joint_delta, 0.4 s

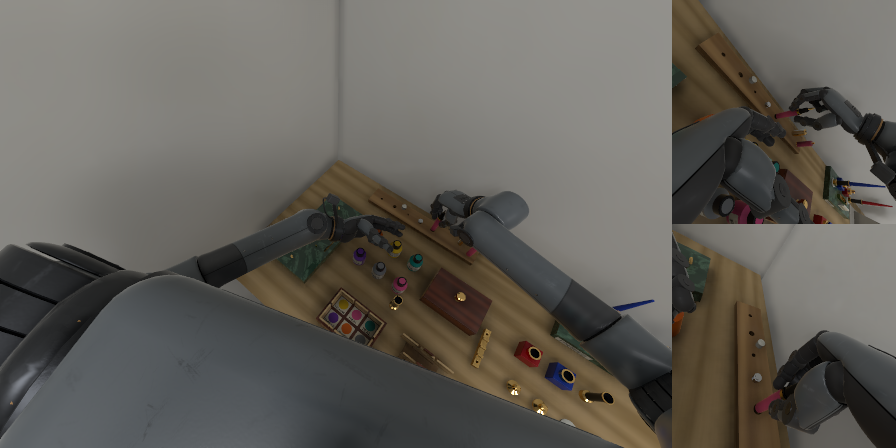R joints 28 45 -54 96 37 -42 18, 581 -127 85, 3 -1 -100, 80 60 2, 12, tips 17 32 123, 25 60 124, 6 60 124, -14 43 57. L joints -1 34 -36 109 84 -33 56, 441 -13 143, -18 -98 0, -81 14 57, 96, tips 17 13 122, 29 -106 123, 6 -107 124, -13 -40 67. Torso joints 792. Base. Head 20 60. Camera 113 23 730, 47 17 -87, 34 -94 0

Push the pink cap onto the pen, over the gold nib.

R496552550608498408571513t500495500i501507500m500507500r500498508 L500500500500499500501500t500500500i500500500m500500500r500500500 B500500500 E499499
